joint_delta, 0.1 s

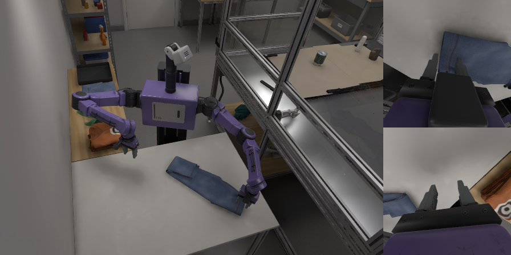R joints 118 57 75 125 73 107 53, 397 -176 120, 0 0 -100, -36 -93 0, 50. L joints 74 53 118 58 -56 -125 25, 584 462 40, -5 -11 -99, -35 -93 12, 44. Torso joints 613. Base. Camera 1365 154 1329, -71 0 -70, -8 99 7

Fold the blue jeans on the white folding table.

L477504495508480541477500 B500500500
